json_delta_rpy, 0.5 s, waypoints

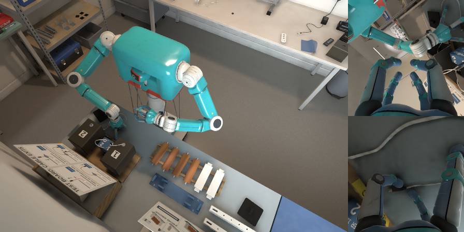R 347 -84 4, 5 2 -100, -52 86 -1, 20, tips 0 -17 111, 96 0 109, 0 16 111, -97 0 108. L 287 83 285, 5 -99 -13, -20 12 -97, 29, tips 0 21 123, 22 0 123, 0 -21 123, -22 0 123. Base. Camera 773 596 1337, -46 -26 -85, -51 86 2

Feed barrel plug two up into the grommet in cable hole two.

{"right": {"position": {"x": 10.5, "y": 2.6, "z": 9.5}, "rotation": {"roll": -3.2, "pitch": 5.6, "yaw": 10.5}, "index": {"index_x": 0.7, "index_y": 0.0, "index_z": -1.6}, "middle": {"middle_x": 0.0, "middle_y": 0.1, "middle_z": 0.0}, "ring": {"ring_x": -1.9, "ring_y": 0.0, "ring_z": -3.1}}, "left": {"position": {"x": 2.3, "y": 0.8, "z": -0.6}, "rotation": {"roll": 0.0, "pitch": 0.1, "yaw": 0.0}, "thumb": {"thumb_x": 0.0, "thumb_y": 0.1, "thumb_z": 0.0}, "index": {"index_x": 0.2, "index_y": 0.0, "index_z": 0.0}, "middle": {"middle_x": 0.0, "middle_y": -0.7, "middle_z": 0.1}, "ring": {"ring_x": -0.7, "ring_y": 0.0, "ring_z": -0.1}}}
